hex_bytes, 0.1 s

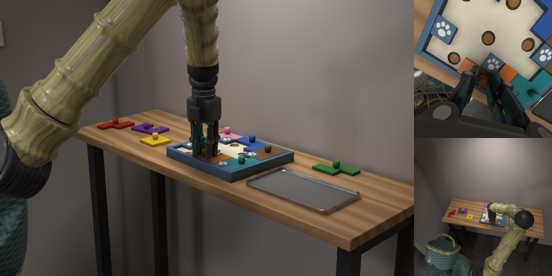R -13 546 1573, 1 100 0, 85 -1 -52, 27. Base. Camera 597, 0 31 95, 100 1 0

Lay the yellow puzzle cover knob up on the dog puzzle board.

7FD7FE7D4800800800C17800800800
